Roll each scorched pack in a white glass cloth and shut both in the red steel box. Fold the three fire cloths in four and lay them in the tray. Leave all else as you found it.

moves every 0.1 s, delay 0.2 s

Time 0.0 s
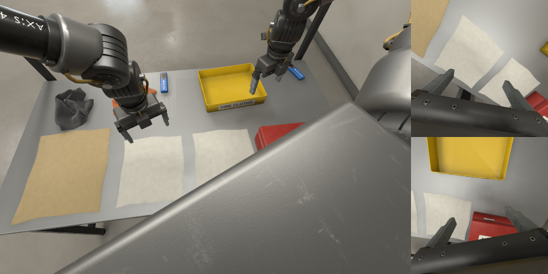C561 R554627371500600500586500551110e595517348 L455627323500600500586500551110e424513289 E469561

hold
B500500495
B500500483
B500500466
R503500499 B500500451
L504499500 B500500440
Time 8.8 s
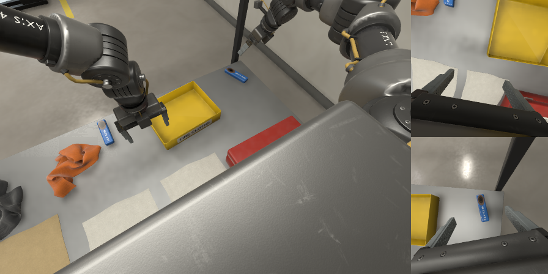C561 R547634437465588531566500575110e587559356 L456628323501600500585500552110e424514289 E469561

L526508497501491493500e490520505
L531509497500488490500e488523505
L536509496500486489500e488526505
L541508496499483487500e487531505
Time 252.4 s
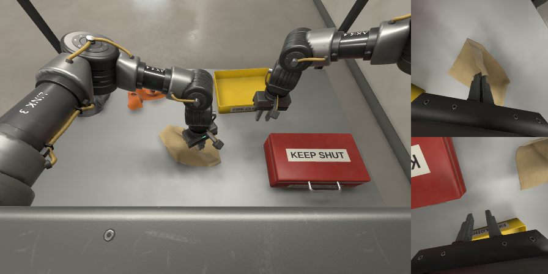C561 R554649349496600500400496500027e602550323 L494662325500600501416500445002e439567329 E500561

L488500482500484500500e495495501
L491500486500487500500e496495501
L494500491499491500500
hold
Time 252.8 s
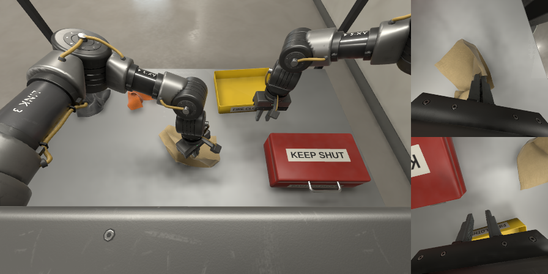C561 R554649349496600500400496500027e602549323 L489662317500600501431501427002e436566329 E500561

L499500499
hold
hold
R494501499
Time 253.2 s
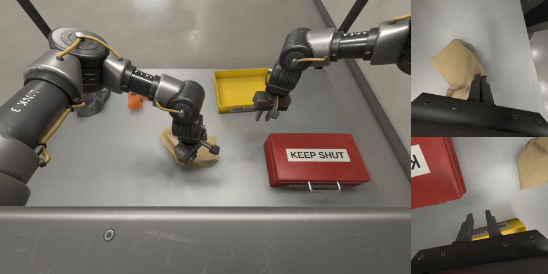C561 R554649349496600500400496500027e602550323 L488662316500600500435500424002e435566329 E500561

R486503499500501500500
R473506499500502500500
R463509498500503500500
R457513497500503500500
R457515497500504500500
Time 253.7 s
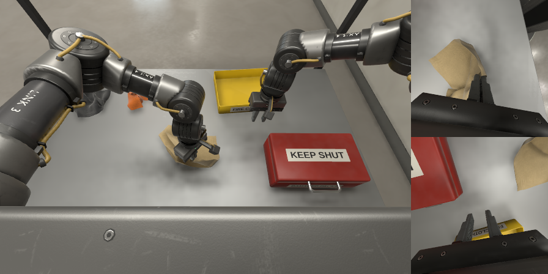C561 R547651349496600500400496502027e594552325 L488662316500600500435500424002e435566330 E500561

R459516497
R461517497500502500500
R462520496
R462521496
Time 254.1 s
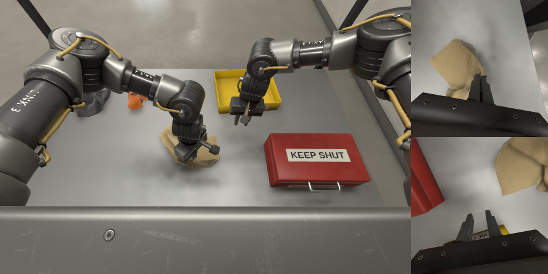C561 R533656348497600500400497506027e584557328 L488662316500600500435500424002e435566329 E500561

R464523496
R468524497
R476524498
R483523498
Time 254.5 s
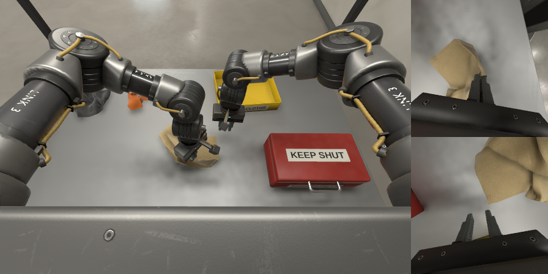C561 R516665347497600499400497506027e566566329 L488662316500600500435500424002e435566329 E500561

R490521499
R494518499
R497513500
R499509500
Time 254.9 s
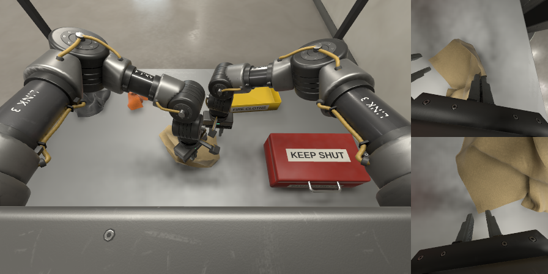C561 R510674346497600499400497507027e559573327 L488662316500600500435500424002e435566329 E500561

hold
hold
hold
R500500500
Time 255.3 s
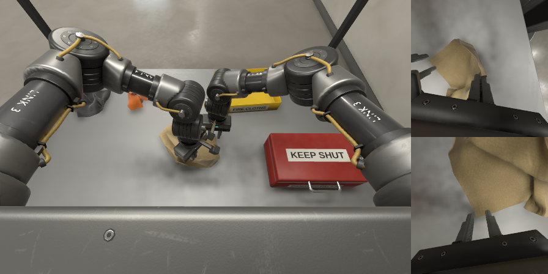C561 R509678346497600500400497506027e558575326 L488662316500600500435500424002e435566329 E500561

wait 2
R500501500
R500504500
R500508500
R501510500e495504499
R501510501
